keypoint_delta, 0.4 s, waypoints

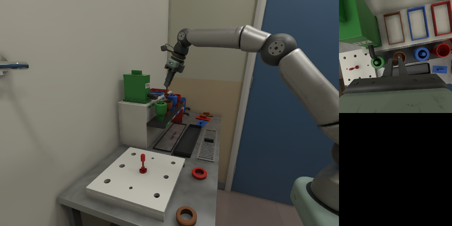R -7 115 821, -34 93 14, 39 1 92, 15. Base. Camera 437, 1 31 95, 100 -3 0

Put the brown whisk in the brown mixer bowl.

R501511514505501516494500489 B500500500
